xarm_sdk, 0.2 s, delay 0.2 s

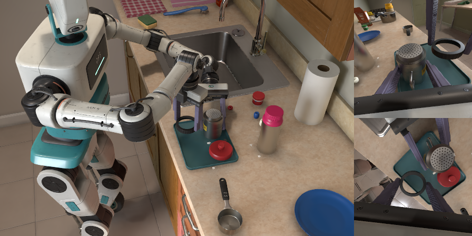R 450 -24 89, 0 0 -100, 87 -50 0, 77. L 541 15 41, 15 -89 -43, -98 -18 1, 69. Base. Camera 557 -1013 1049, -10 72 -69, 99 15 0
right.set_servo_cartesian([450.0, -23.7, 88.8, 179.9, 0.2, 60.1])
right.set_gripper_position(511)
left.set_servo_cartesian([540.7, 14.9, 40.8, 178.9, -64.3, -78.9])
left.set_gripper_position(460)
base.move(0.0, 0.0, 0.0)

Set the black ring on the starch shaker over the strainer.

right.set_servo_cartesian([460.6, -26.0, 122.5, 180.0, 0.2, 77.1])
right.set_gripper_position(472)
left.set_servo_cartesian([540.8, 15.0, 40.7, 179.0, -64.3, -79.0])
left.set_gripper_position(393)
base.move(-0.1, 0.0, 0.0)
